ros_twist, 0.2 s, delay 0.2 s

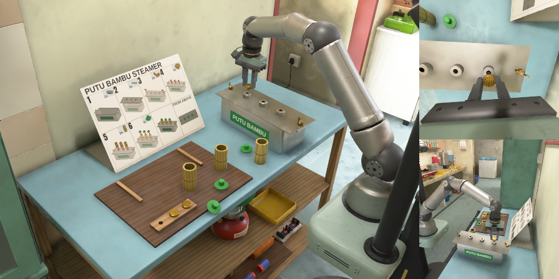R 637 -129 168, 0 0 -100, 100 6 0, 28. Camera -256 1012 896, 57 -59 -57, -71 -70 2

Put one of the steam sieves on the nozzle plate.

twist: {linear: {x: -0.002, y: 0.014, z: -0.011}, angular: {x: 0.00, y: 0.00, z: 0.00}}
gripper: {position: 0.000}
